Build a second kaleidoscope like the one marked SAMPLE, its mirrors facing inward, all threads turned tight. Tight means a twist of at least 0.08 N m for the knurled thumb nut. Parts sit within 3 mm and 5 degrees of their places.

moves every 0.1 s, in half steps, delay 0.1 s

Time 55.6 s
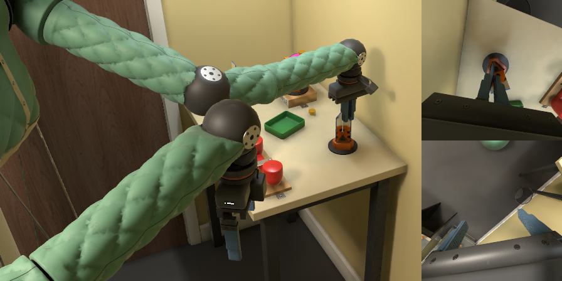C535 R495675425500600500524500597110e397635346 L577745607500600500408500461013e475664535

hold
hold
hold
L498482502
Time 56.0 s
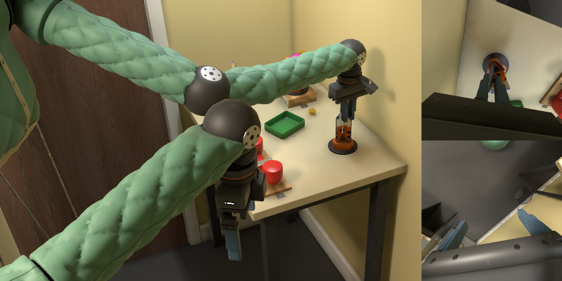C535 R495675425500600500524500597110e397635346 L577745607500600500408500461013e475664535

L498466504
L496450506
L487446513
L468448538
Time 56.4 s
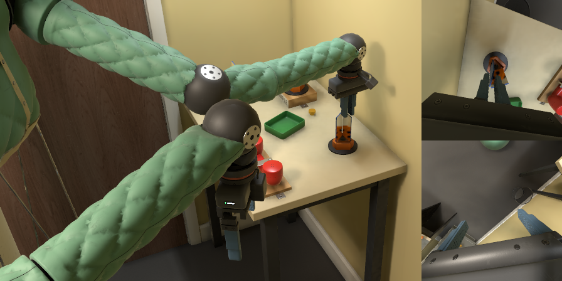C535 R495675425500600500524500597110e397635346 L577740607500600500408500461013e476662533

L448458565500502500511
L433470584e505504518
L426476592e507506522
L426480592
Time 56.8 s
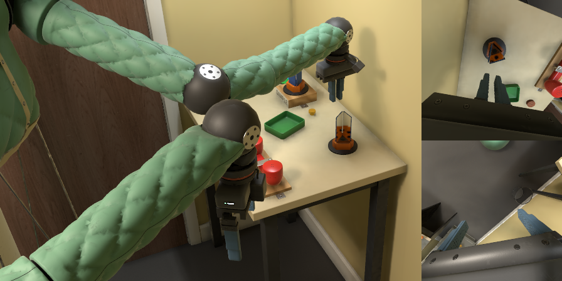C535 R495675425500600500524500597110e397635346 L568731618500600501407501462021e476661532

L424486591500502502500
L424486591
L424488593500502500500
L422490595500502500500
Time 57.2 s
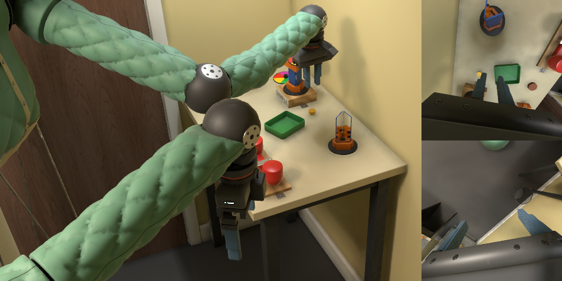C535 R495675425500600500524500597110e397635346 L553728636500600500407500463024e476663536

L424492593500504502500e507516549
L424494593e509514553
L426494592500502500500
L422496593500502500500
